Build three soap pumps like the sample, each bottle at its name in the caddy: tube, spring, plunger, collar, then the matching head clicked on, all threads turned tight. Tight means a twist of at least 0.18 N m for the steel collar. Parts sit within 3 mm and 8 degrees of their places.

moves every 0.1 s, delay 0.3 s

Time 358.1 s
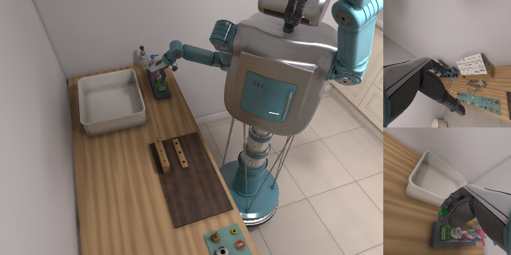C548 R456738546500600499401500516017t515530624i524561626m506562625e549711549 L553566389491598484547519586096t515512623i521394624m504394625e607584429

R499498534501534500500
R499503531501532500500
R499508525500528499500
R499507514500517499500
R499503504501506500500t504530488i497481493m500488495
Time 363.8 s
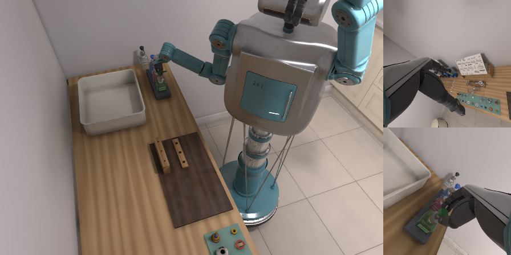C548 R456742571497600502460497592022t514527624i525564626m506564625e536719537 L553566389491598484547519586096t515512623i521394624m504394625e607584429

R515480540t501486500i499515500m500515500
R515486540
R512489531i500504500
R506494517
R502498506
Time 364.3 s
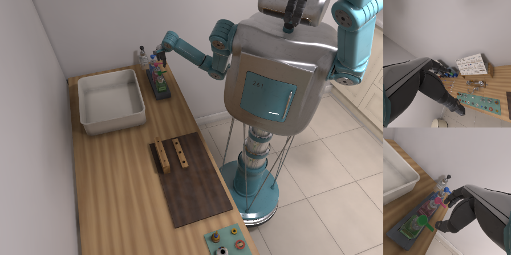C548 R461731583497600502460497592055t515512624i524582625m506582625e535716543 L553566389491598484547519586096t515512623i521394624m504394625e607584429

hold
hold
hold
R510497505t500495500i500505500m501505500
R522492511t500490500i500511500m501511500e519495506
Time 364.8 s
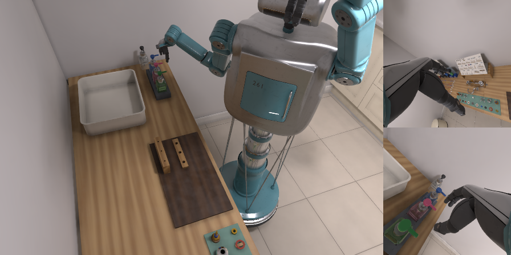C548 R463729590497600502460497592061t515509624i524584625m506585625e537714547 L553566389491598484547519586096t515512623i521394624m504394625e607584429

R532488516t500486500i500514500m500514500
R537486518m500510500
R534487517i500505500e522495500
R528489514e511501495
R516494508e503503494
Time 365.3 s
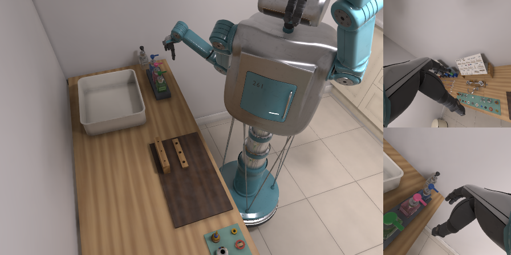C548 R473725595497600502460497592084t515497625i524597625m506597625e544713549 L553566389491598484547519586096t515512623i521394624m504394625e607584429

Re500502497
hold
hold
hold
hold
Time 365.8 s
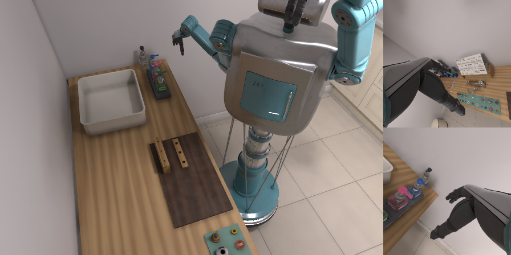C548 R483722599497600502460497592091t515494624i524599625m506599625e550712547 L553566389491598484547519586096t515512623i521394624m504394625e607584429

hold
hold
hold
hold
hold
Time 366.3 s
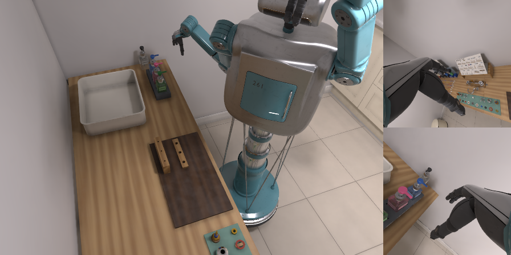C548 R483722599497600502460497592091t515494624i524599625m506599625e549712547 L553566389491598484547519586096t515512623i521394624m504394625e607584429

hold
hold
hold
hold
hold
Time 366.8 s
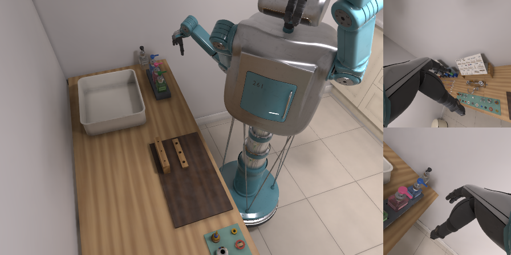C548 R483722599497600502460497592091t515494624i524599625m506599625e549712547 L553566389491598484547519586096t515512623i521394624m504394625e607584429

done
